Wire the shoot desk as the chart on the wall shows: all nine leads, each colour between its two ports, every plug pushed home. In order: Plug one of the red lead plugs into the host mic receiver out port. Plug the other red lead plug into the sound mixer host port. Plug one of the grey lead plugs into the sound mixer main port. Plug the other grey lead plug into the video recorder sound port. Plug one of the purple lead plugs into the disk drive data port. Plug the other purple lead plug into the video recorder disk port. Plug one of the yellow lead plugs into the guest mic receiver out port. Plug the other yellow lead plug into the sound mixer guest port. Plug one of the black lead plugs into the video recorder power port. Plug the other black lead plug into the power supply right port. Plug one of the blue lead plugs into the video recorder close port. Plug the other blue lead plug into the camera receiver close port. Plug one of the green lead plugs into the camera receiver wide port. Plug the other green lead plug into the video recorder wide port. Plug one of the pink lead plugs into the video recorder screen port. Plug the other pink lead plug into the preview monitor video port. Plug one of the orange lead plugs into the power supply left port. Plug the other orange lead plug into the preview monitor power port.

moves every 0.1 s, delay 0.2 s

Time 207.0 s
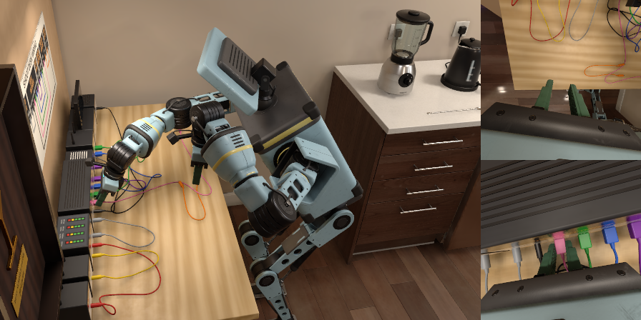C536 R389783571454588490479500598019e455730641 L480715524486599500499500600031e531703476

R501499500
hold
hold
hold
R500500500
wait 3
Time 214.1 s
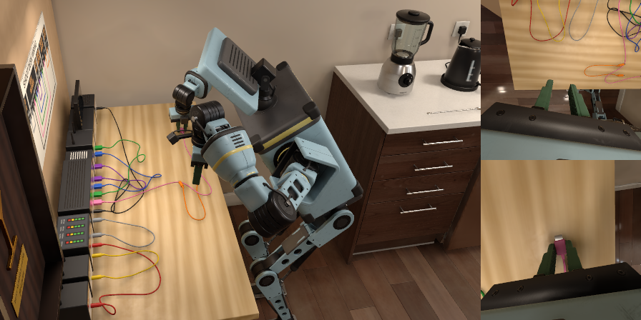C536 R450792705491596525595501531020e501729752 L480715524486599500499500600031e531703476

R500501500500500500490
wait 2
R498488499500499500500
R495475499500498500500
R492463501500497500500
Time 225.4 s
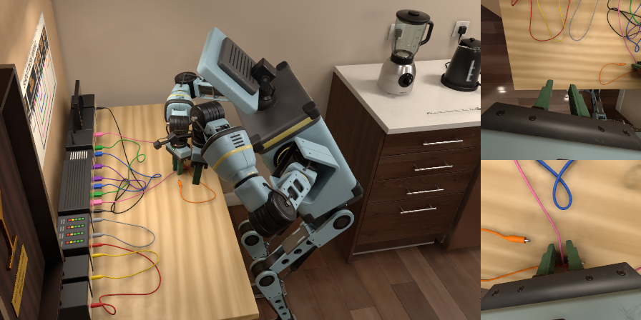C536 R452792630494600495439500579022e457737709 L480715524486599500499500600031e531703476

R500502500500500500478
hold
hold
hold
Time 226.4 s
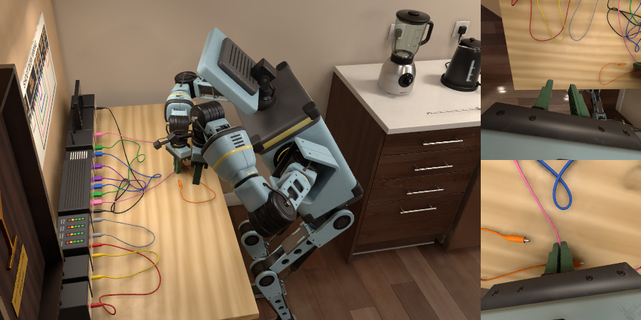C536 R452791630494600496437500578003e457736709 L480715524486599500499500600031e531703476

R464490521500477500500
R463499521500476500500
R469508517500480500500
R477515513500485501500
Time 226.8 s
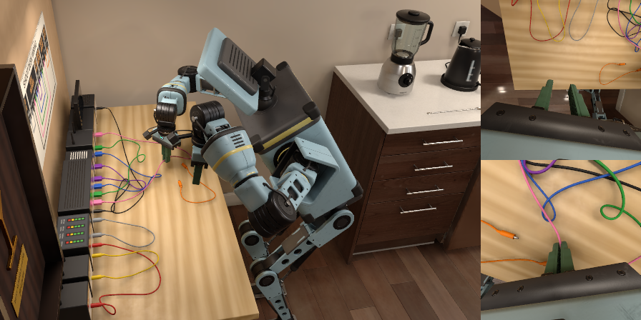C536 R439783637496600494419500559003e459732715 L480715524486599500499500600031e531703476

R484519509500490501500
R489519506500493500519e501504501
R495512503
hold
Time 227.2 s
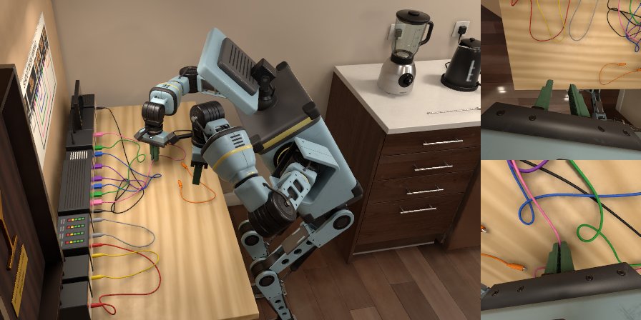C536 R428789643497600493408500538003e460734717 L480715524486599500499500600031e531703476

hold
R500500500
hold
R500499500
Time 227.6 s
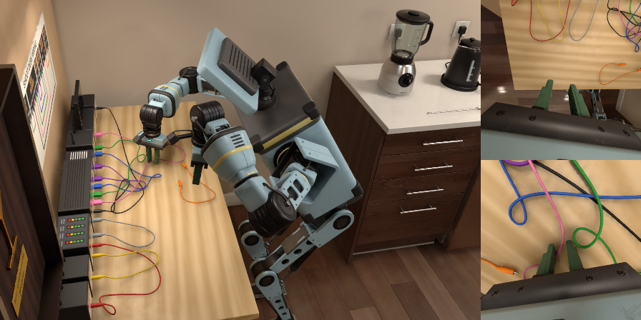C536 R427792643498600493406500535022e461734717 L480715524486599500499500600031e531703476

R500491500
R500481500
R500470500
R500465500
R500469500
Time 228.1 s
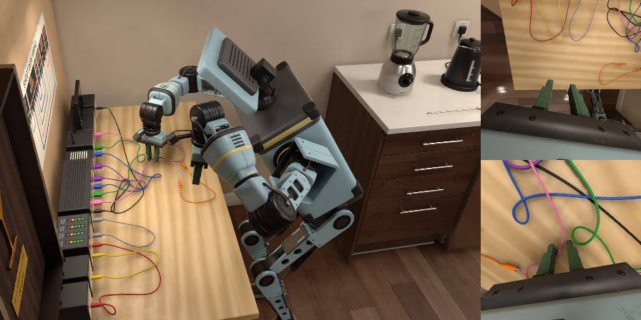C536 R427788644498600493406500535022e460733717 L480715524486599500499500600031e531703476

R500479500
R500489500
hold
hold
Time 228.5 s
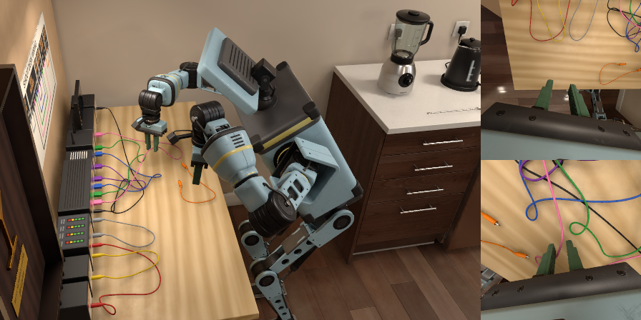C536 R427774644498600493406500535022e460728717 L480715524486599500499500600031e531703476

hold
hold
R500488500
R500478500
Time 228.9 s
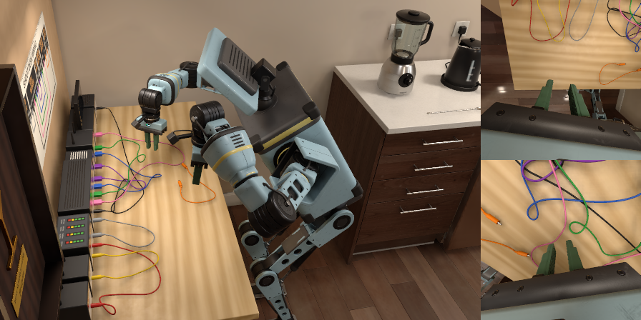C536 R427774643498600493406500535022e460728717 L480715524486599500499500600031e531703476

R500480500e499488498
R500490500
R500496500
R500499500
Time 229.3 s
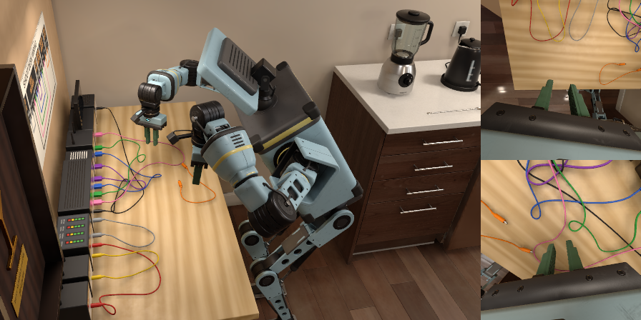C536 R427768643498600493406500535022e460725716 L480715524486599500499500600031e531703476

hold
hold
hold
B500496500
B499490500
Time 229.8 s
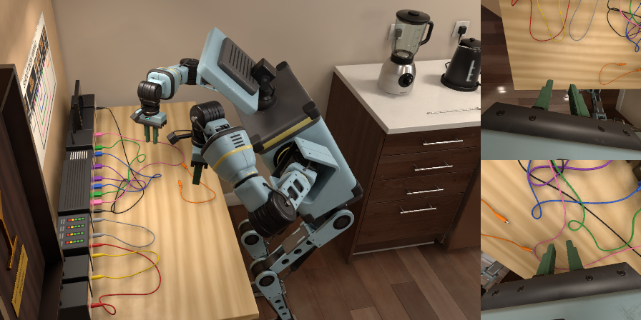C536 R427766643498600493406500535022e460724716 L480715524486599500499500600031e531703476

B497484500
B496477500
B496472500
B495469501
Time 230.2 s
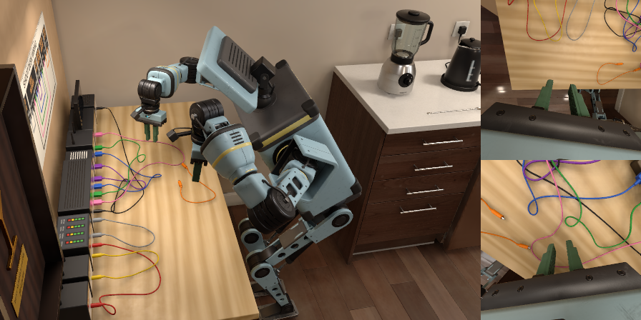C536 R426767648498600493406500535022e459724720 L480715528486599500499500600031e531703480

B495467501
B495466500
B495466500
B495468500
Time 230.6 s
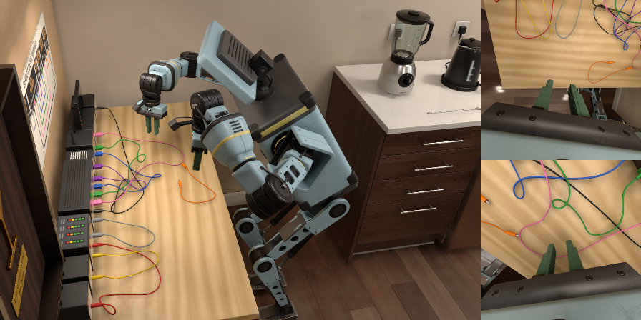C536 R425766662498600493406500535022e458724733 L479715542486599500499500600031e530703493

B496472500
B497478500
B497484500
B498490500
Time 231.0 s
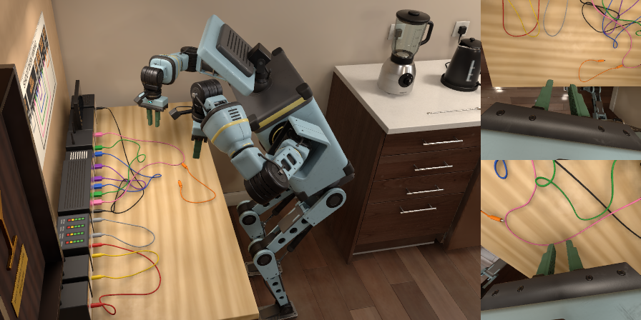C536 R424767677498600493406501535022e457724749 L478715557486599500499500600031e529703510

hold
hold
hold
hold
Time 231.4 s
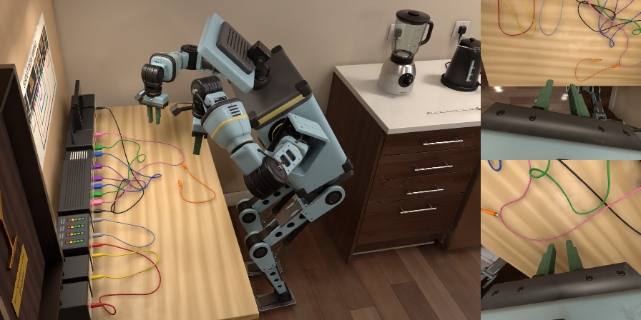C536 R424767679498600493406501535022e457724752 L478715560486599500499500600031e529703512

hold
hold
hold
R501500499500501500504
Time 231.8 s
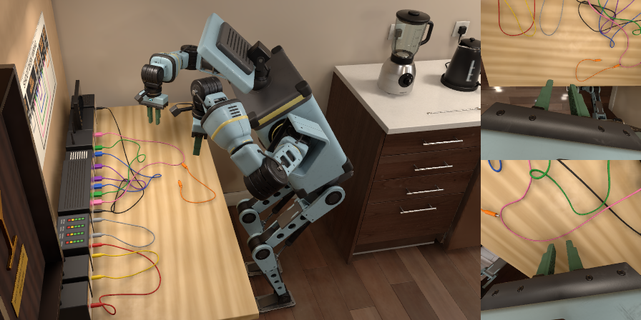C536 R424767679498600493406500535022e457724752 L478715559486599500499500600031e529703512

R504500495499507500500
R507501490498514501500
R512502484498523502500
R515502479497530503500
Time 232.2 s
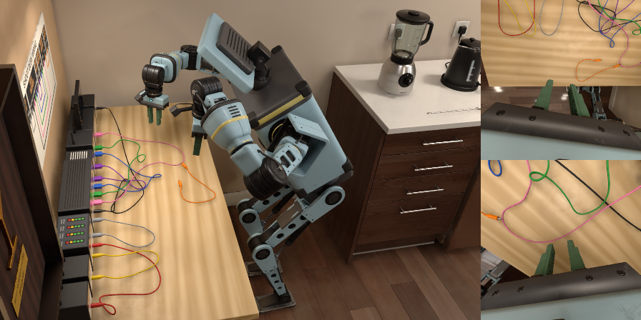C536 R425767678497600492409501542026e457724752 L478715559486599500499500600031e529703512

R517502477497533503500
R518502476497535503500e493496488
R518502477497536504500
R517502477498535504500
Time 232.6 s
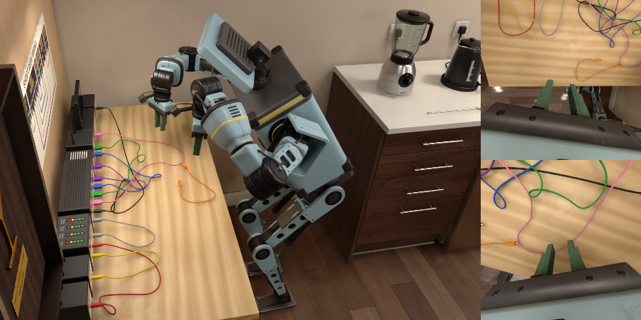C536 R432767669489599491436500577026e455725749 L478715559486599500499500600031e529703512

R517502477499535504500
R517502478499536504500
R518502478499536505500
R519502478500535505500e489491460
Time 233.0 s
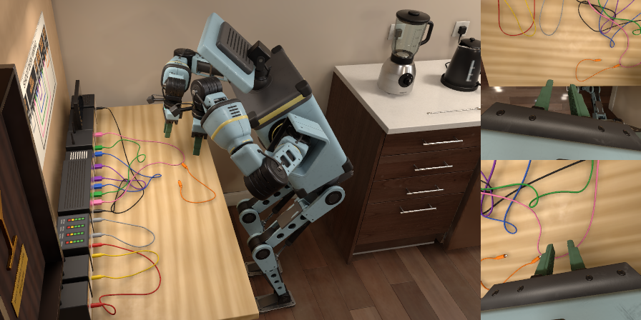C536 R441768658479598498490500600026e450723735 L478715559486599500499500600031e529703512

R519502478501535504500e491481458
R519502479502535504500e495473456 Le500500500
R518503481502534504500e499473457 Le501499499
R517505481502531504500e502473458
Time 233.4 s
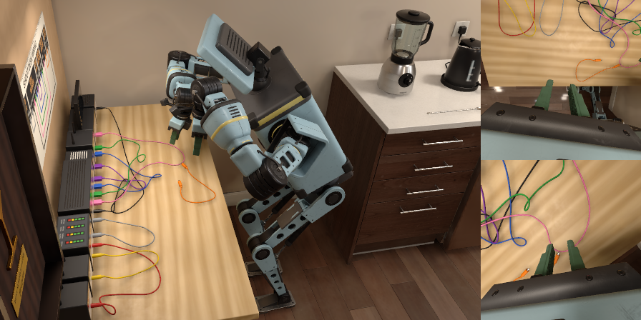C536 R450770649475596512541499591026e447716717 L478715559486599500499500600031e528703512

R517515483502526502500e501491464
R514520485501521502500e500505470
R511523489501515501500e499513477
R508520491501509501500e500511482
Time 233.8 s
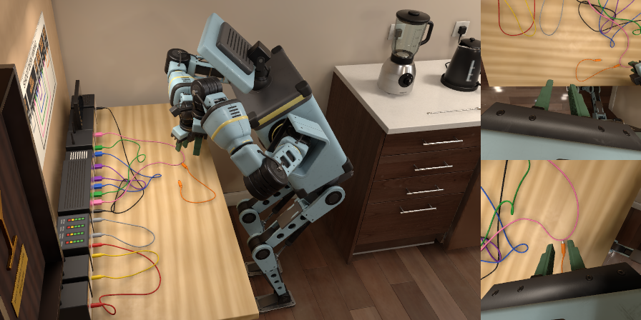C536 R457775642478594525574500568026e448711701 L478715559486599500499500600031e529703512

R505513495500504500500
hold
hold
R500500501500500500500
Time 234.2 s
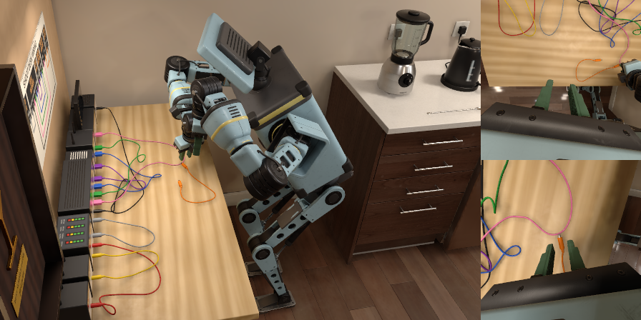C536 R459781639479594527579500561026e448714696 L478715559486599500499500600031e529703512

hold
R500502500
R499510499
R498518499
R498519499
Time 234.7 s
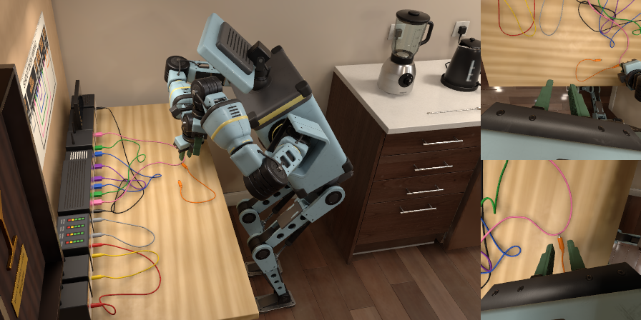C536 R459781639479594527579500561026e448714696 L478715559486599500499500600031e529703512

R499516499
R500514500
R500513500
R500508500
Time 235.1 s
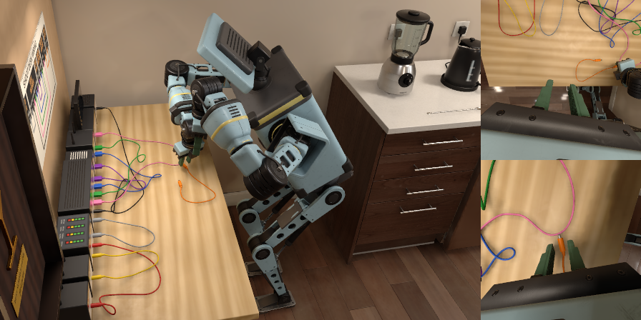C536 R458788639479594527579500561026e447719695 L478715559486599500499500600031e529703512

hold
hold
R500500500500500500474
hold
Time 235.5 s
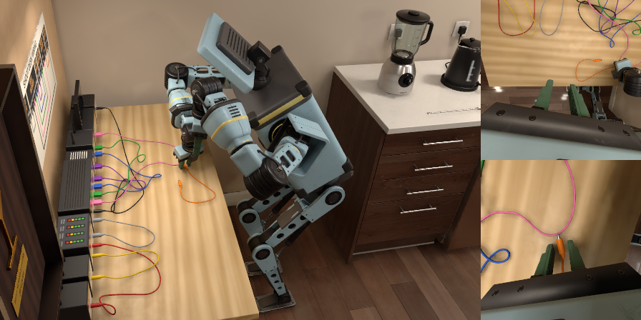C536 R458792639479594527579500561026e447721695 L478715559486599500499500600031e529703512

hold
hold
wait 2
R498487502500499500500
R496473504500498500500e501480507
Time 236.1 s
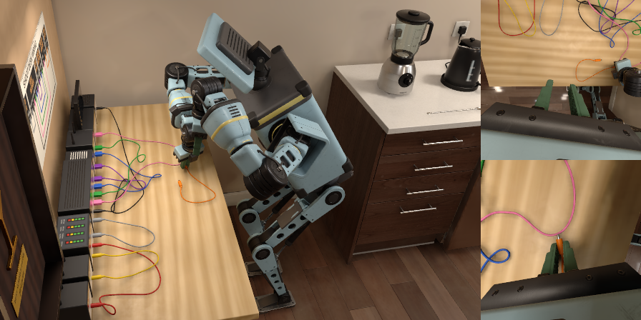C536 R458792639479594527579500561011e447721695 L478715559486599500499500600031e529703512

R494462508500498500500
R493459514500497500500
R491466525500495500500
R489479537500493500500
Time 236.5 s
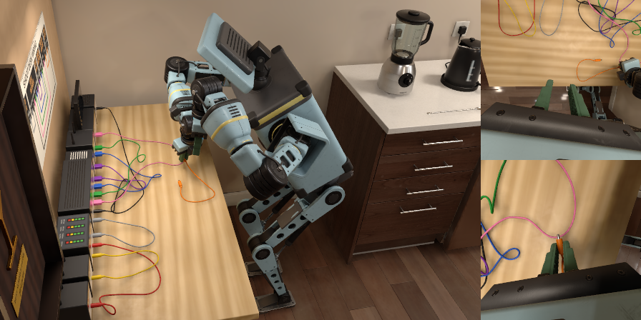C536 R457782641479594527578500563011e448714698 L478715559486599500499500600031e529703512

R487490549500491499500
R486496557500490499500e510497565
R486498562500489500500e517500569
R487498563500489500500e524504571
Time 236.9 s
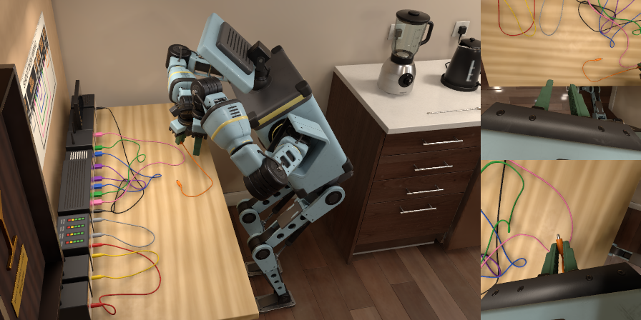C536 R452771656476594524571500570011e448709717 L478715559486599500499500600031e529703512

R486498564500489500500e532507571
R486499563501488499500e539509569
R486499563501488499500e546511564
R486498563500489500500
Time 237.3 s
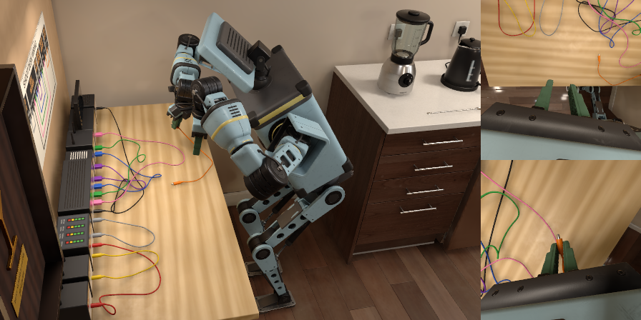C536 R444770686472594518556501583011e461711756 L478715559486599500499500600031e529703512

R486498563500489500500
R485498563500488500500
R483498563500488500500
R481498561500488500500
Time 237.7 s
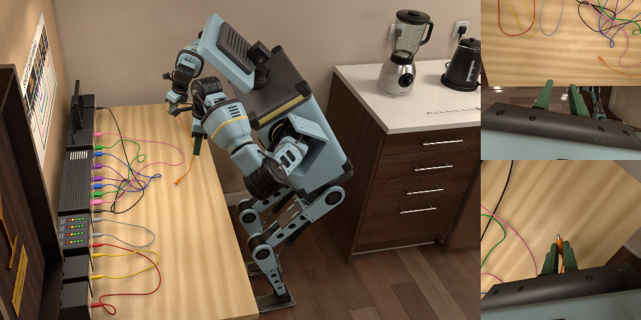C536 R437770713470595513541500591011e484719780 L478715559486599500499500600031e529703512

R472499556501488500500
R463500549501488500500
R455500536501488500500
R451500520500489500500e478492491 Le500500500
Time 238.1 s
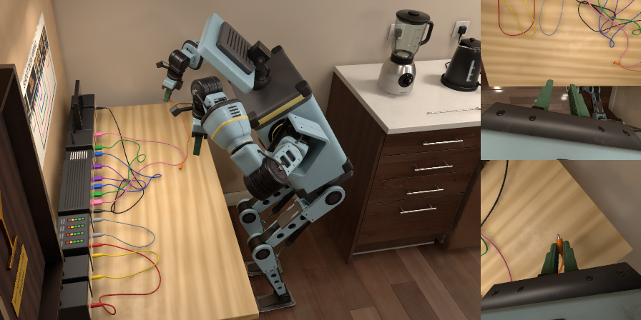C536 R428769736469595508526501596011e497724787 L478715559486599500499500600031e529703512

R448499499500489500500e464487483
R447498483501489500500
R445500470501489500500
R443500464500488500500
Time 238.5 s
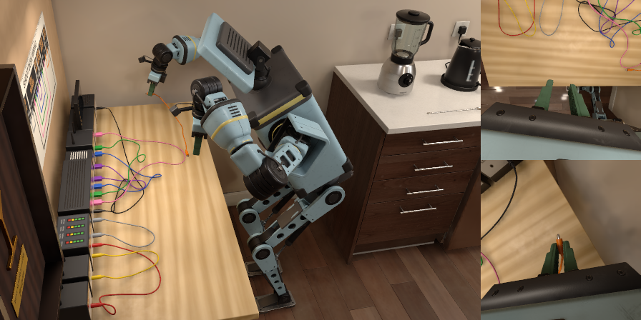C536 R407769745469595502510501600011e490721784 L478715559486599500499500600031e529703512

R444500462500488500500e451491457
R446500463500489501500
R452503469500490501500
R461509476500492500500
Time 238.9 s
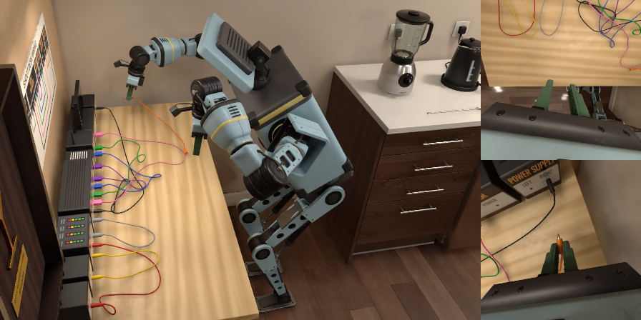C536 R384770732470595498493500600011e470717768 L478715559486599500499500600031e529703512

R471515486500494501500
R479520493500496501500
R487521500500498500500
R491519502500498500500
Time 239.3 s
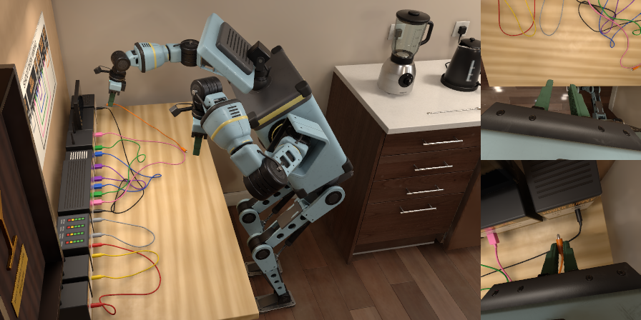C536 R367773722470595494481500598011e457719751 L478715559486599500499500600031e529703512

R496512501
hold
hold
hold
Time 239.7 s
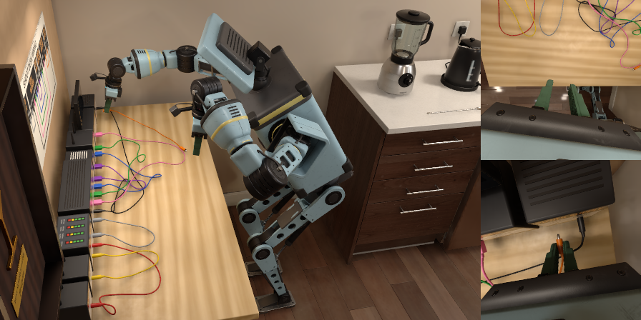C536 R363781723470595493478500598011e454724746 L478715559486599500499500600031e529703512

hold
R499500500
R498501500
R497503500500500501500
R496505500
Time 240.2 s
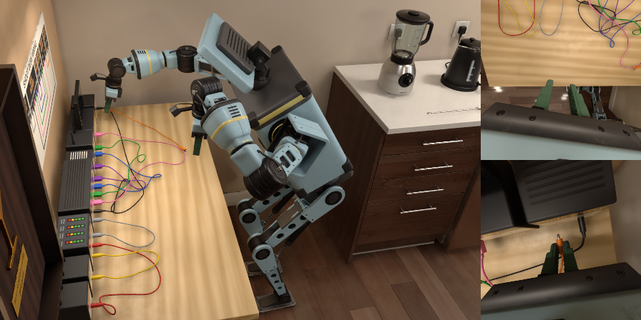C536 R363781723470595493478500598011e454724746 L478715559486599500499500600031e529703512

R496504501500501501500
R495503500
R495501500
R495500499
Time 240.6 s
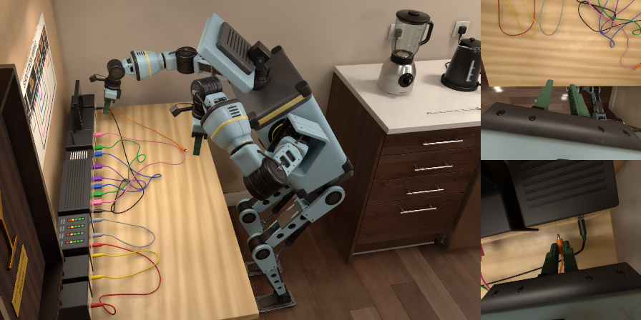C536 R362782723469595493479500598011e453725745 L478715559486599500499500600031e529703512

R495500499
R495501499
R495502499
R495501499
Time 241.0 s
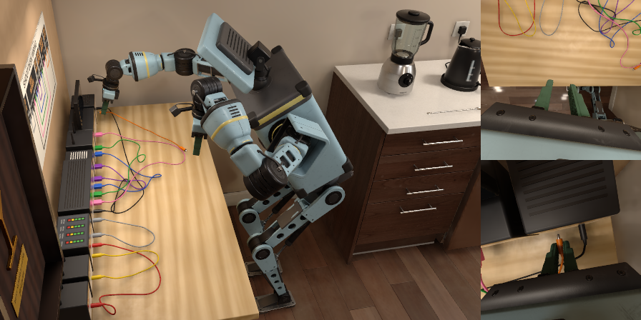C536 R359783722469595494479500598011e452726741 L478715559486599500499500600031e529703512

R495500499
R494499499
R494499499
R493500499
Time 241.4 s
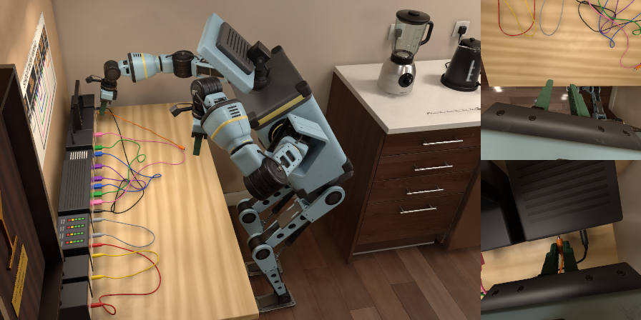C536 R358783722469595494479500598011e451726738 L478715559486599500499500600031e529703512

R492500499
R491499499
R490499499
R490499499
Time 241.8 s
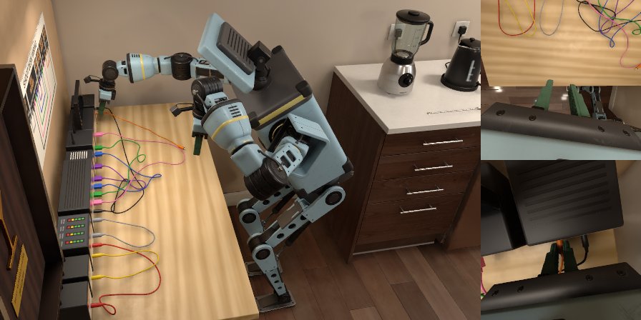C536 R356783722470595494479500598011e449727732 L478715559486599500499500600031e529703512

R488499498
hold
R498502500500500500500
hold
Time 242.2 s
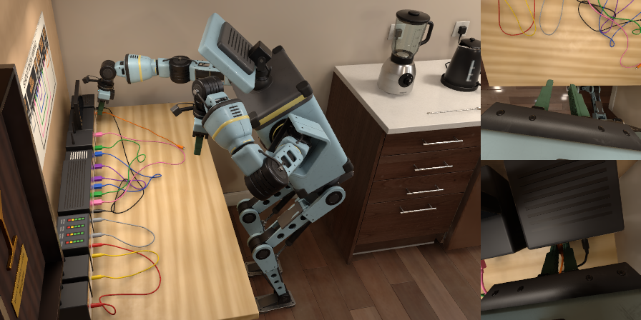C536 R356783722472596494479500598011e447728725 L479715559486599500499500600031e529703512

hold
hold
hold
hold
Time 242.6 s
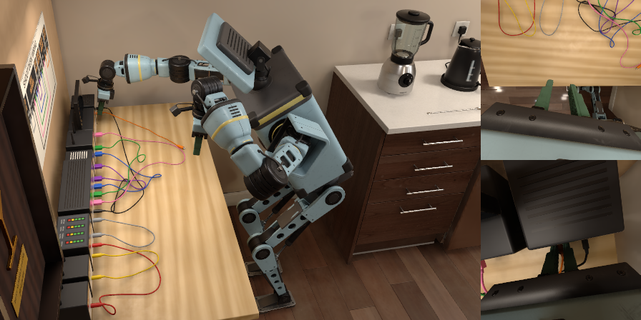C536 R356783722473596494479500598011e448727727 L478715559486599500499500600031e529703512

R500502500
R503502500
hold
R503502500
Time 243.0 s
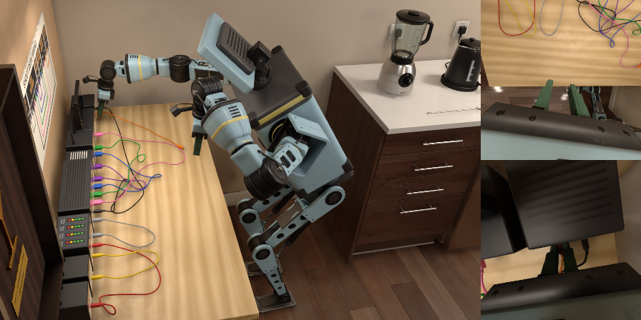C536 R356783721471596494479500598011e448727731 L478715559486599500499500600031e529703512

hold
hold
R500500500500500500500
hold
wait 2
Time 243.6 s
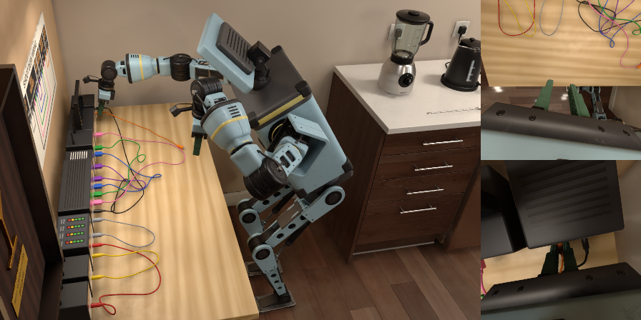C536 R356783721471595494479500598011e449727732 L478715559486599500499500600031e529703512

R501500500500500500515
R501500500500500500512
hold
hold
